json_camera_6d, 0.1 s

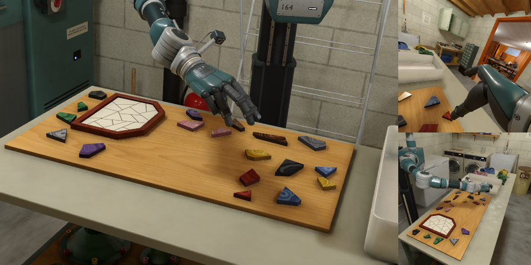R 83 -27 1162, 48 87 12, 35 -6 -93, 96, tips 15 -12 123, 24 105 124, 6 106 125, -10 40 66, -21 39 60. Base. Camera 656, 7 -90 -43
{"arm": {"position": [0.083, -0.027, 1.162], "rotation": [0.806, -0.487, 0.336, 0.351, -0.064, -0.934], "gripper": 0.096, "thumb": [0.015, -0.012, 0.123], "index": [0.024, 0.105, 0.124], "middle": [0.006, 0.106, 0.125], "ring": [-0.010, 0.040, 0.066], "little": [-0.021, 0.039, 0.060]}, "base": [0.000, 0.000, 0.000]}

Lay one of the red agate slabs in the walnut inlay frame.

{"arm": {"position": [0.107, -0.007, 1.167], "rotation": [0.804, -0.436, 0.405, 0.479, 0.072, -0.875], "gripper": 0.096, "thumb": [0.015, -0.012, 0.123], "index": [0.023, 0.106, 0.124], "middle": [0.006, 0.106, 0.125], "ring": [-0.010, 0.041, 0.066], "little": [-0.021, 0.039, 0.060]}, "base": [0.000, 0.000, 0.000]}
